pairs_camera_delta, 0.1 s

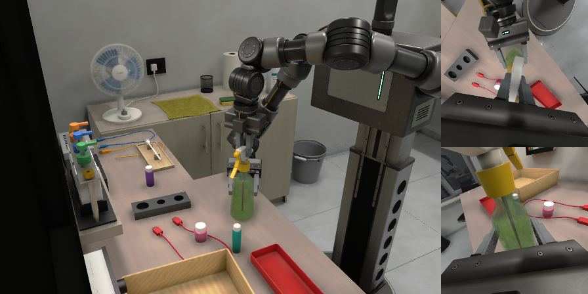R 70 135 1179, -8 70 -71, -100 -4 8, 66. L 70 12 1121, 0 89 46, 85 24 -46, 17. Base. Camera 752, 0 -89 -45

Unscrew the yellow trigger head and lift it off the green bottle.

R: position x=+0 y=+0 z=+0 rotation rx=+0.0 ry=+0.1 rz=+0.0 grip=-2 | L: position x=+0 y=+0 z=+0 rotation rx=+0.0 ry=-23.2 rz=-11.8 grip=-5 | base forward=+0 left=+0 turn_left=+0.0
